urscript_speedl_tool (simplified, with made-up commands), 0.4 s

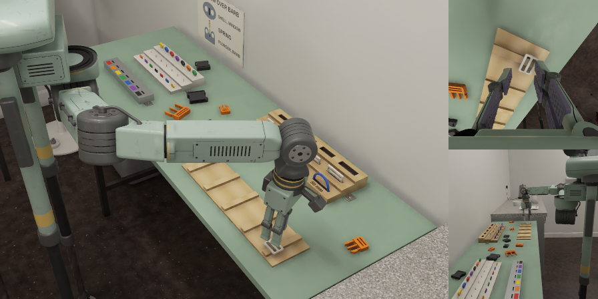R 116 839 830, -8 99 6, -57 0 -82, 38. Base. Camera 901, 0 60 80, 100 0 0

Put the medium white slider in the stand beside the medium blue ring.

speedl(in_tool([0.008, -0.008, -0.005, -0.11, -0.10, -0.94]), a=5)
rq_move(175)
set_base([0.000, 0.000, 0.000])
